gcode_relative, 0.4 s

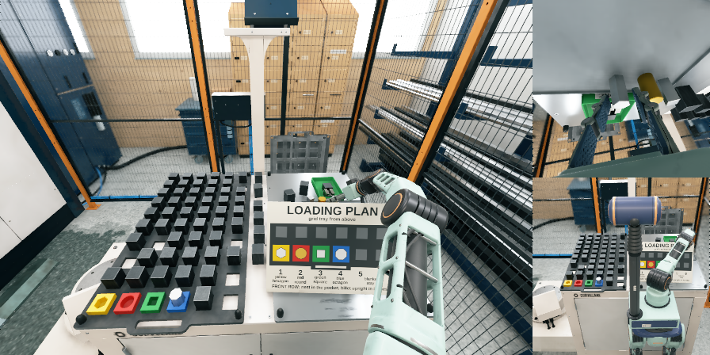R 799 -245 61, 59 26 -77, -40 92 0, 47. Base. Camera 9 130 705, 84 -4 -54, -5 -100 0

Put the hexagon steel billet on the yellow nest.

G91 G1 X0.1 Y-0.2 Z-2.9 A0.1 B0.5 C0.0 S19.6
